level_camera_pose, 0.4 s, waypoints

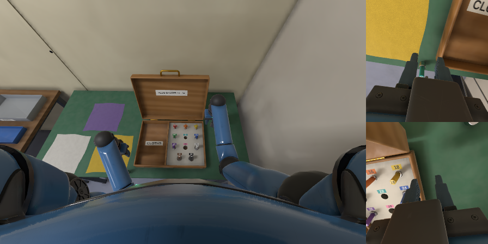R 175 755 431, -1 100 4, 100 1 0, 31. L -336 756 218, 1 100 0, 100 -1 -1, 35. Base. Head 0 60. Camera 874, 0 87 50, 100 0 0
R544689358499600504600501500031 L416689304501600500600499499035 B500500500 E500500

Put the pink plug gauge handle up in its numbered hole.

R563689364500600500600500500034
